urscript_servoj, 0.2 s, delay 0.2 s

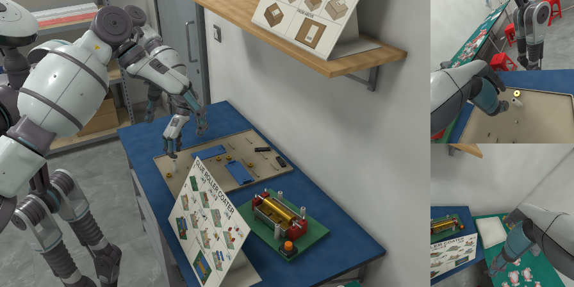R joints 105 38 -60 109 70 -106 61, 637 -106 646, 0 1 -100, 100 0 0, 119, tips 21 -14 152, 30 130 154, 6 130 155. L joints 41 98 -70 123 122 -48 -95, 299 423 130, 1 -1 -100, 9 100 0, 27, tips 21 -34 153, 30 -82 154, 5 -82 154. Torso joints 561. Base. Camera 1058 -808 1118, -34 76 -56, 92 38 -6
servoj([1.8344, 0.6711, -1.0387, 1.8959, 1.2287, -1.8549, 1.0677]) # right
rq_move(0) # right
set_thumb([0.021, -0.014, 0.152]) # right
set_index([0.030, 0.130, 0.154]) # right
set_middle([0.006, 0.130, 0.155]) # right
servoj([0.7208, 1.7158, -1.2159, 2.1399, 2.1254, -0.8347, -1.6621]) # left
rq_move(197) # left
set_thumb([0.021, -0.034, 0.153]) # left
set_index([0.030, -0.082, 0.154]) # left
set_middle([0.005, -0.082, 0.154]) # left
set_torso([0.561])
set_base([0.000, 0.000, 0.0000])

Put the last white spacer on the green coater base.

servoj([1.8365, 0.6713, -1.0379, 1.8976, 1.2291, -1.8568, 1.0685]) # right
servoj([0.7119, 1.7170, -1.2307, 2.1353, 2.1230, -0.8298, -1.6799]) # left
rq_move(195) # left
set_thumb([0.021, -0.035, 0.153]) # left
set_index([0.030, -0.081, 0.154]) # left
set_middle([0.006, -0.083, 0.154]) # left
set_base([0.000, 0.000, -0.0002])
